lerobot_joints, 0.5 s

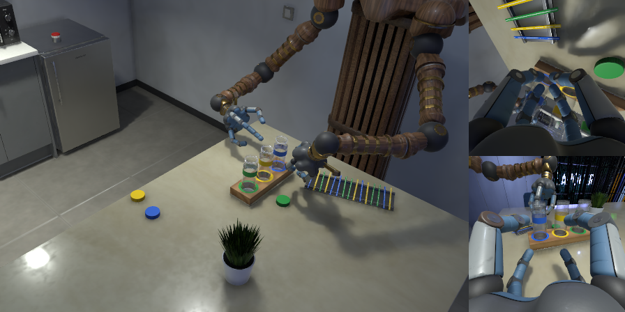R joints 84 37 -92 97 125 -62 49, 644 -175 129, 28 96 0, 68 -20 -70, 97, tips 0 -58 179, 59 0 179, 0 58 179, -59 -1 179. L joints 38 65 -79 80 100 -92 -81, 683 90 105, -34 -50 -80, 41 68 -60, 20, tips 0 20 179, 20 0 179, 0 -20 179, -20 0 179. Torso joints 516. Base. Camera 1910 758 1123, -63 -51 -58, -66 75 6
{"right_j1.pos": 84.1, "right_j2.pos": 36.7, "right_j3.pos": -92.0, "right_j4.pos": 96.5, "right_j5.pos": 125.0, "right_j6.pos": -62.2, "right_j7.pos": 48.8, "right_grip.pos": 50, "right_thumb_x.pos": 0.0, "right_thumb_y.pos": -58.5, "right_thumb_z.pos": 178.8, "right_index_x.pos": 58.8, "right_index_y.pos": 0.0, "right_index_z.pos": 178.7, "right_middle_x.pos": 0.3, "right_middle_y.pos": 58.4, "right_middle_z.pos": 179.0, "right_ring_x.pos": -58.7, "right_ring_y.pos": -0.5, "right_ring_z.pos": 178.8, "left_j1.pos": 37.7, "left_j2.pos": 64.7, "left_j3.pos": -78.6, "left_j4.pos": 80.1, "left_j5.pos": 100.0, "left_j6.pos": -92.2, "left_j7.pos": -80.7, "left_grip.pos": 10, "left_thumb_x.pos": 0.0, "left_thumb_y.pos": 19.8, "left_thumb_z.pos": 178.9, "left_index_x.pos": 20.3, "left_index_y.pos": -0.1, "left_index_z.pos": 179.0, "left_middle_x.pos": 0.2, "left_middle_y.pos": -19.9, "left_middle_z.pos": 178.6, "left_ring_x.pos": -19.9, "left_ring_y.pos": 0.0, "left_ring_z.pos": 178.6, "t1.pos": 516.4, "forward.pos": 0.0, "left.pos": 0.0, "turn_left.pos": 0.0}

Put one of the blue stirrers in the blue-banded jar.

{"right_j1.pos": 84.1, "right_j2.pos": 36.7, "right_j3.pos": -92.0, "right_j4.pos": 96.4, "right_j5.pos": 124.9, "right_j6.pos": -62.3, "right_j7.pos": 48.7, "right_grip.pos": 50, "right_thumb_x.pos": 0.0, "right_thumb_y.pos": -59.0, "right_thumb_z.pos": 178.2, "right_index_x.pos": 58.7, "right_index_y.pos": 0.5, "right_index_z.pos": 177.9, "right_middle_x.pos": 0.4, "right_middle_y.pos": 59.1, "right_middle_z.pos": 179.1, "right_ring_x.pos": -58.6, "right_ring_y.pos": -0.4, "right_ring_z.pos": 178.9, "left_j1.pos": 40.1, "left_j2.pos": 65.9, "left_j3.pos": -82.7, "left_j4.pos": 90.8, "left_j5.pos": 91.1, "left_j6.pos": -92.1, "left_j7.pos": -99.5, "left_grip.pos": 11, "left_thumb_x.pos": 0.0, "left_thumb_y.pos": 19.7, "left_thumb_z.pos": 178.9, "left_index_x.pos": 20.2, "left_index_y.pos": -0.1, "left_index_z.pos": 179.0, "left_middle_x.pos": -0.5, "left_middle_y.pos": -20.4, "left_middle_z.pos": 178.6, "left_ring_x.pos": -19.6, "left_ring_y.pos": 0.0, "left_ring_z.pos": 178.6, "t1.pos": 517.4, "forward.pos": 0.0, "left.pos": 0.0, "turn_left.pos": 0.0}
